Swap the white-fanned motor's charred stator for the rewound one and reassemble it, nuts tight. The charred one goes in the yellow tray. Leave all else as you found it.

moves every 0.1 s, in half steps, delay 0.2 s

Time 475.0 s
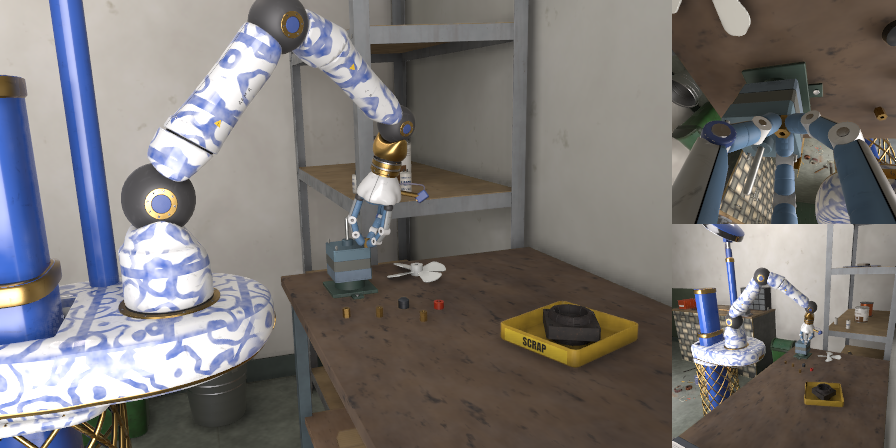C513 R512579554475596515446500416007t500488646i509505645m490507647e476473499

hold
Rm519483485
Rt500512494i485494492m515488490
R500500500500498500500t500504498i495498498m505495497
Rt500499500i501500500m499500500
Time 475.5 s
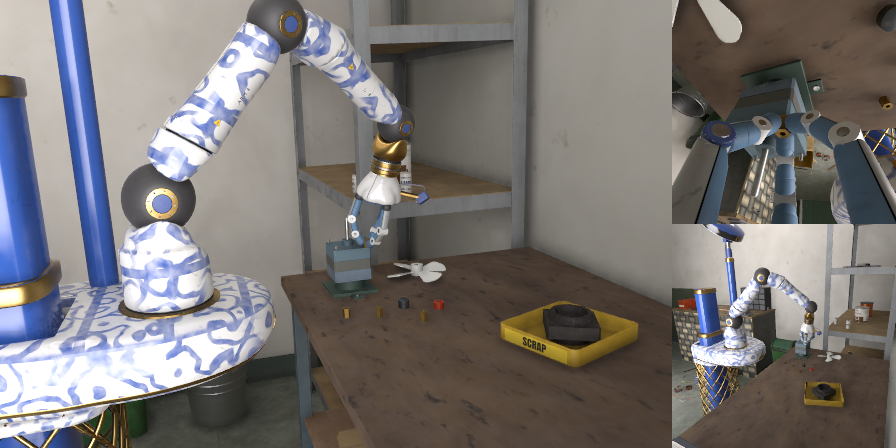C513 R512579554475596515444499417007t500488646i509505645m490507647e476474500

Rt500499500i501501500m499501500
Rt500498500i501501500m499501500
Rt500498500i502501500m498501500
Rt500494500i505503500m494503499
R498488500t500493500i508505500m493503499
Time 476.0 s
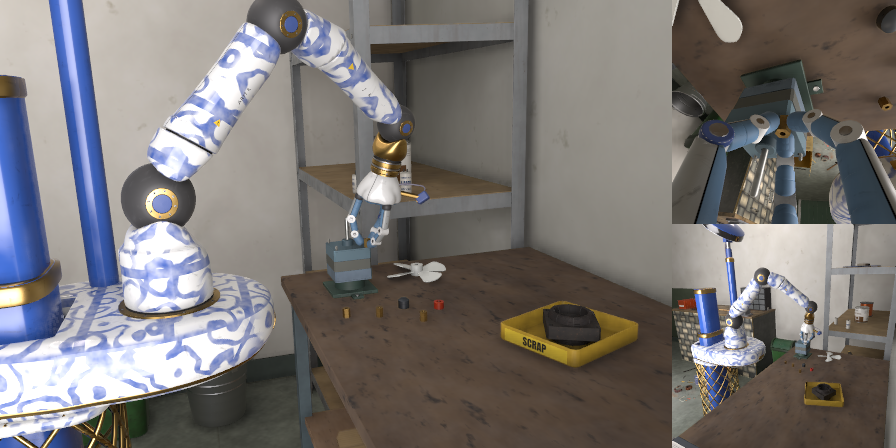C513 R512579554475596515445499417013t500486646i512506646m488509648e476474500

R500474500t500495500i506504501m495502499
R500452498e486486484
R500436498502496500500
R497428493505486497500
